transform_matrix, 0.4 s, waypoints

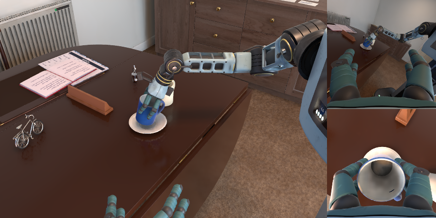R 442 -536 89, 44 -10 -89, -23 -97 0, 54, tips 19 -35 130, 19 35 131, -19 42 131, -19 -42 131. L 504 44 296, -31 -95 -7, -89 27 38, 112, tips 19 66 131, 19 -66 131, -19 -66 131, -19 66 131. Camera 530 383 764, -13 -79 -60, -99 16 0
right matrix: 0.868 -0.229 0.441 0.442 -0.206 -0.973 -0.099 -0.536 0.452 -0.005 -0.892 0.089; gripper: 0.054; thumb: 0.019 -0.035 0.130; index: 0.019 0.035 0.131; middle: -0.019 0.042 0.131; ring: -0.019 -0.042 0.131
left matrix: 0.342 -0.886 -0.314 0.504 -0.183 0.265 -0.947 0.044 0.922 0.381 -0.071 0.296; gripper: 0.112; thumb: 0.019 0.066 0.131; index: 0.019 -0.066 0.131; middle: -0.019 -0.066 0.131; ring: -0.019 0.066 0.131

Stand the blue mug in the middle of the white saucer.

right matrix: 0.942 -0.230 0.243 0.447 -0.226 -0.973 -0.046 -0.539 0.247 -0.012 -0.969 0.089; gripper: 0.039; thumb: 0.019 -0.025 0.129; index: 0.019 0.018 0.129; middle: -0.019 0.016 0.127; ring: -0.019 -0.017 0.127
left matrix: 0.341 -0.886 -0.314 0.504 -0.182 0.266 -0.947 0.044 0.922 0.380 -0.071 0.296
